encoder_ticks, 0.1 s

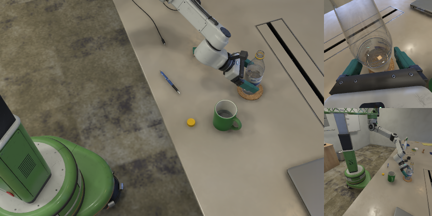R joints 41 72 103 63 -20 -33 105, 540 -712 75, 24 -80 -54, -96 -28 0, 89. Torso joints 441. Camera -385 -777 1233, 48 24 -84, 43 -90 -1
2512,2862,3220,2761,1825,1671,3246,89,441

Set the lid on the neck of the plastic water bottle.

2512,2862,3220,2761,1825,1671,3246,89,441
